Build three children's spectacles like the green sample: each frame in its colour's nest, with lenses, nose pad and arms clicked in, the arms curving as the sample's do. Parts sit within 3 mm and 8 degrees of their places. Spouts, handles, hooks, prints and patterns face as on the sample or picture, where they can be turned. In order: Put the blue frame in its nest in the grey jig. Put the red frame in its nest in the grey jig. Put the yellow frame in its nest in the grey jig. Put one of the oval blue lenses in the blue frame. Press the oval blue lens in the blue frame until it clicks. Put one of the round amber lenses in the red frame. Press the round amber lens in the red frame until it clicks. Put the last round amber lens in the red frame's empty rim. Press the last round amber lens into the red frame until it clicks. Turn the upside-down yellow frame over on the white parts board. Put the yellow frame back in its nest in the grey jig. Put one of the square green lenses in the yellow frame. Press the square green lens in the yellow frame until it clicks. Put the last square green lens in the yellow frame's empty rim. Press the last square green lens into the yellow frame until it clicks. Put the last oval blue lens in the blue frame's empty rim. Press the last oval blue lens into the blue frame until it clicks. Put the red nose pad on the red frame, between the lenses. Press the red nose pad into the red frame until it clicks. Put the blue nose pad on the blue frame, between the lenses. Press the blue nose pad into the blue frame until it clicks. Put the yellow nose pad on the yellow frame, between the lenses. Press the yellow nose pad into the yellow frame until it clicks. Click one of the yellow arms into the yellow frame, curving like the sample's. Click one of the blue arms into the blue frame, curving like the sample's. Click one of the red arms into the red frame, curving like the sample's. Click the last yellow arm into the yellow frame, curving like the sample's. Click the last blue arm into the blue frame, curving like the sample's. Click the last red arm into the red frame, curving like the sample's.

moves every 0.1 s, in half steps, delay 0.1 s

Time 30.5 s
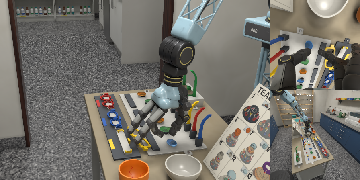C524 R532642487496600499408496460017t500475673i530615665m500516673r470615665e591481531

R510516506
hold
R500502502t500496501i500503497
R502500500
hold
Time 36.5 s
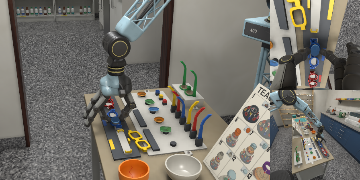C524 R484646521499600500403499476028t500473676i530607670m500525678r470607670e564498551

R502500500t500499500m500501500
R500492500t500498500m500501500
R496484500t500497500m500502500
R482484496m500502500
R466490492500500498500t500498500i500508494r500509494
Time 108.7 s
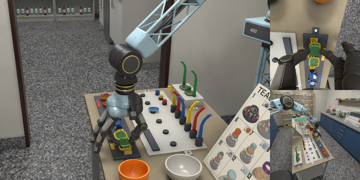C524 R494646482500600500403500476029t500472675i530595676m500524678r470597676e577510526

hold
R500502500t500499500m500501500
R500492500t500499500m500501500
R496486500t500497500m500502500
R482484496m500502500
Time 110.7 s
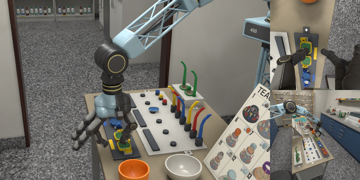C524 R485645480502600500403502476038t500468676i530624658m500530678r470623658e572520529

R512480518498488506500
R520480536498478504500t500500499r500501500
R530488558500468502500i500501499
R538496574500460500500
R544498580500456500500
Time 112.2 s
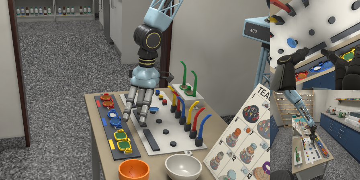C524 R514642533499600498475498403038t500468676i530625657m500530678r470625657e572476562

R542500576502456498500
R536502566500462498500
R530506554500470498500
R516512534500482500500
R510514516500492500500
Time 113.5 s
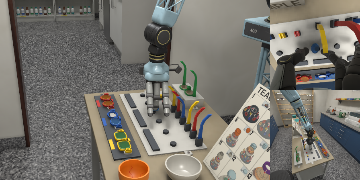C524 R522644550500600499506499400038t500468676i530625657m500530678r470625657e570472575

R498524498500498502500
R498528498
R500522498
R500512500
hold
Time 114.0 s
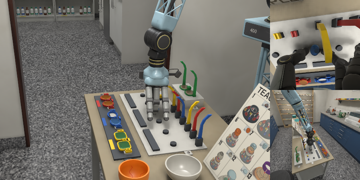C524 R522649549499600499507499400038t500468676i530625657m500530678r470625657e567475573

hold
Rt500502500m500498500
Rt500505500m500495500
hold
Rt500505500m500499500
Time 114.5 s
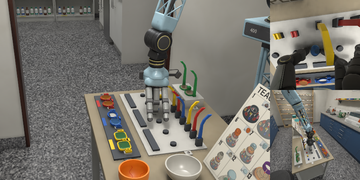C524 R522649550499600499507499400034t500471676i530625657m500528678r470625657e567475573

Rt500501500m500498499
R500502500500500500500t500503499i500497502m500493498r500497503
Rt500503499i500494505m500492498r500493506
Rt500504499i500493506m500491498r500493506
R500502500i500494505r500494505
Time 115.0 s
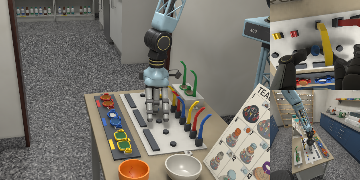C524 R522649549499600499507499400029t500474675i530620661m500526678r470620661e568476573

Ri500493505m500492498r500494505
Rt500504499i500492506m500491498r500493505
R500500500t500505499i500492505m500489497
R496494500500502500500i500492505m500488497r500496503
R490486498500508500500t500506498i500492505m500487496r500493504e508492494
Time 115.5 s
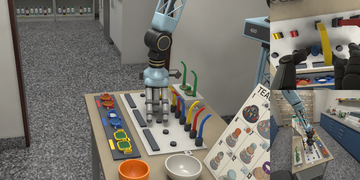C524 R522649549499600499506499400027t500474675i530609669m500525678r470612668e568475573

R474482492500526500500i500492505r500492505e508496484
R456484484500544500500t500506498i500492504m500491497r500495503e504506476
R440488480500558500500t500505499i500492504m500492498r500494503e500516470
R434490476500564500500t500506498i500493503m500491497e498524464
R432490476500566500500m500490497r500495502e498528462
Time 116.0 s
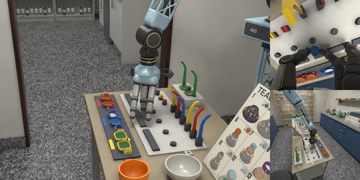C524 R510645545499600499466499406027t500474676i530597675m500524678r470602673e568478566

R430490476500568500500t500507498m500489497r500495502e498530460
R428490478500568500500i500499501r500495502e496534460
R428490476500568500500r500495502e496536460
R430492476500566502500e496540460
R432492478500566502500e496542464
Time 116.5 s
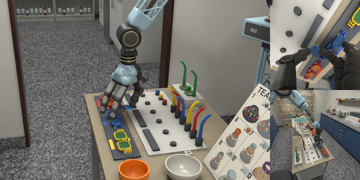C524 R491643539500600500418500443027t500474675i530595676m500524678r470595676e567487556

R442494480498558502500e494540470
R452498486498546502500
R470506490500528502500
R484514496500516500500
R494510498
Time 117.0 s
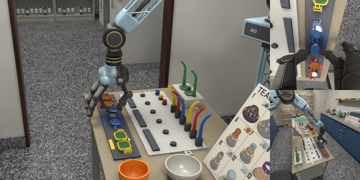C524 R481643535499600500403499476027t500474675i530595676m500524678r470595676e566496550

Rt500505499m500493498
Rt500503499i500503498m500496499r500504499
Ri500507496r500507497
Ri500509495r500509496
Ri500508496r500507496
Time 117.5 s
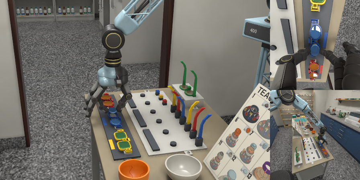C524 R481644535499600499403499476028t500474676i530599674m500525678r470599674e566496550

hold
Ri500504498r500504498
hold
hold
R500506502
R500510502502502500500
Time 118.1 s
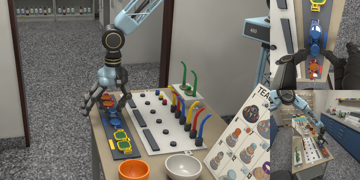C524 R481644535499600499403499476028t500474676i530606670m500525678r470607670e566496550

R500514502
R500512500t500502499m500497499r500501499
Rt500501500m500499500r500500499
R498502502t500499500m500501500r500501500
R500502500r500500501
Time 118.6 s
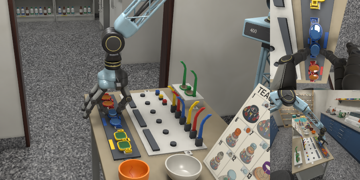C524 R481646535499600500403499477029t500473676i530607670m500525678r470607670e565498550

R500500500t500499500m500501500r500499501
R500492500t500499500m500501500r500498501
R496484500t500497500m500503500r500500499
R482484494r500501499
R466490490i500507496m500502500r500507495
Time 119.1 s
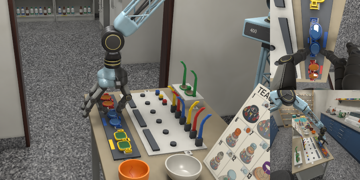C524 R480644535499600500403499477033t500471676i530607670m500528678r470607671e565498550

R462500490500498500500i500512492r500512492
R466504492498498500500t500499500i500514490r500514490
R480512496i500511492r500511492
R492516498i500507494r500506495
R500522498r500503497
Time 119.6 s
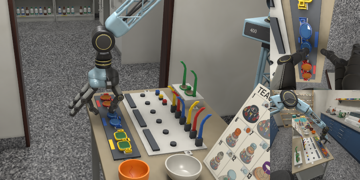C524 R472645533500600499403500476037t500469676i530623659m500529678r470622660e562504551

R502530498i500502498
R500534498i500503497r500502498
R500538498i500503497r500504496
R500538498t500499502i500503497
Ri500503497
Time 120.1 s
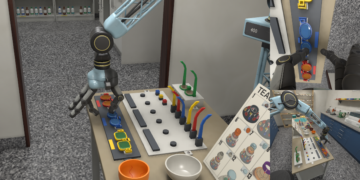C524 R472646533502600500403502476036t500469674i530620661m500529678r470621660e561506551

Rt500499503i500503497
Rr500505496
Rt500499504i500503497
R502526498i500503497r500503497
R502514498i500503497
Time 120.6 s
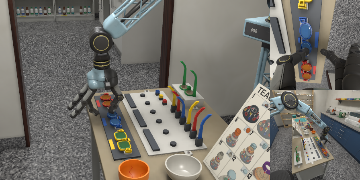C524 R472645533502600500403502476036t500469675i530618663m500529678r470625657e561506551

R502500500i500503498
R506486502t500502501i500508493m500498500
R524480510t500505499m500495500
R546478522m500495500
R570486536500500504500t500505498i500502498m500498499
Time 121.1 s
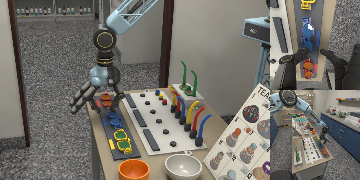C524 R475642535500600499403500476031t500472677i530623658m500526678r470625657e563501552

R586494544500500504500t500507498i500497502m500494498r500497503e536426506
R596496548500500504500t500501500i500500499m500499500r500500501e536426512
R598496550t500503499i500499501m500495499r500498502e532432520
R596496552500500502500t500498500i500503498m500501501r500501499e528438524
R596498552e526442528
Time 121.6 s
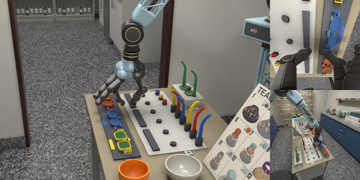C524 R498641547496600499403496476021t500477675i530624657m500521677r470623659e571482555

R598496550500500502500t500498501e524446532
R598498550e522450534
R594498550500500502500e520454538
R592498546e516460540
R580500542498500500500e510470538
